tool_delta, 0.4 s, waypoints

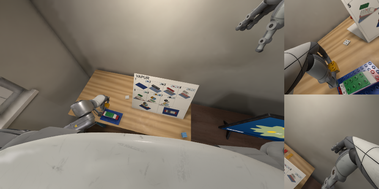R 360 190 327, 1 100 -1, 10 1 100, 104, tips 9 -10 133, 25 112 135, 7 113 135, -11 113 131. L -268 673 273, 0 100 0, -26 0 -96, 13, tips 16 -30 122, 18 -71 123, 7 -48 69, -11 -45 61. Base. Head 6 60. Camera 765, 0 88 48, 100 0 0

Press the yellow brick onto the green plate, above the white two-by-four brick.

R500500500 L519549505500500501487t503470488i506526485m500499499r500498499 B500500500
